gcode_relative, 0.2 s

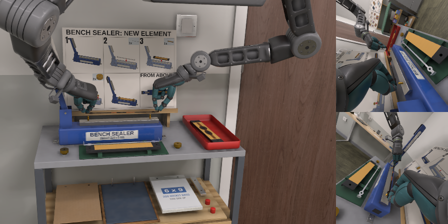R 260 41 117, 12 17 -98, 10 98 19, 0, tips 15 43 123, 17 55 125, 7 45 63, -10 43 56. L 260 301 117, 61 1 -79, -8 100 -5, 0, tips 15 -41 124, 17 -54 126, 6 -44 65, -10 -42 58. Base. Camera -1015 331 504, 93 -23 -29, -23 -97 4

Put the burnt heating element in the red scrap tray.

T1 G91 G1 X-12.2 Y-34.1 Z-1.8 A0.4 B-0.3 C-2.8 S0.0
T2 G91 G1 X-0.1 Y-35.9 Z1.3 A0.7 B0.0 C-2.8 S0.0
